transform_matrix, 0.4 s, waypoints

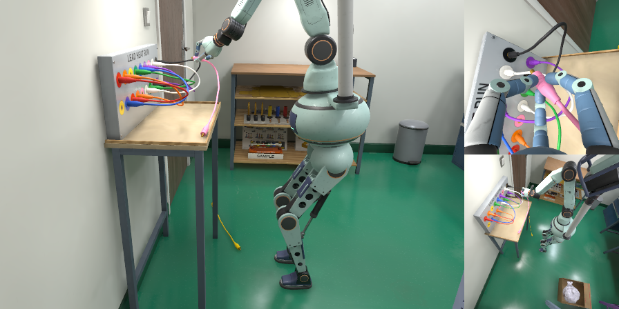R 501 -154 1071, 65 -55 -52, -47 25 -85, 16, tips 0 -14 145, 15 6 145, -16 6 146. Base. Camera 273 1530 1245, 4 -93 -36, -100 -4 1
matrix: -0.601 -0.468 0.648 0.501 -0.794 0.254 -0.553 -0.154 0.094 -0.847 -0.524 1.071; gripper: 0.016; thumb: 0.000 -0.014 0.145; index: 0.015 0.006 0.145; middle: -0.016 0.006 0.146
base: 0.000 0.000 0.000

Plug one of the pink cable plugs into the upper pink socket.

matrix: -0.239 -0.544 0.804 0.587 -0.958 -0.001 -0.286 -0.117 0.156 -0.839 -0.522 1.069; gripper: 0.012; thumb: 0.000 0.005 0.134; index: -0.016 -0.009 0.122; middle: 0.017 -0.008 0.121
